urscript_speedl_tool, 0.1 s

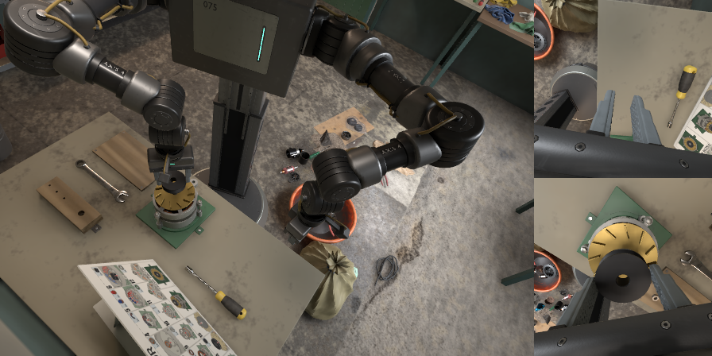R -128 764 491, 0 100 0, -97 0 -25, 67. L 218 741 335, -1 100 0, -68 -1 -73, 22. Base. Camera 973, 15 81 56, 98 -18 0

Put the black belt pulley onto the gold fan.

speedl(in_tool([-0.003, -0.003, 0.023, 0.00, 0.00, 0.00]), a=5) # right
rq_move(122) # right
speedl(in_tool([0.000, 0.000, 0.000, 0.00, 0.00, 0.00]), a=5) # left
rq_move(204) # left
set_base([0.000, 0.000, 0.00])
